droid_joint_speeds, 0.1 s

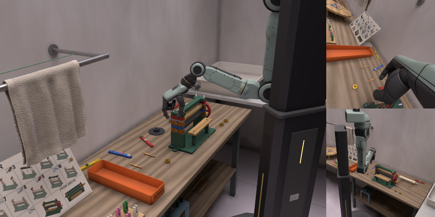R joints -58 -6 118 9 -75 -14, 270 400 245, 0 1 -100, 30 96 1, 20, tips 19 29 148, 20 84 150, 8 52 89, -13 48 79. Torso joints 827. Base. Camera -1038 856 866, 88 -27 -39, -31 -95 -3

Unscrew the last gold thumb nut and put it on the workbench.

[0.64, -0.07, 0.35, 0.23, -0.34, -0.32, 0.82, 0.000, 0.000, 0.000, 0.000, 0.000, 0.000, 0.000, 0.000, 0.000, 0.000, 0.000, 0.000, 0.000, 0.000, 0.000, 0.00]
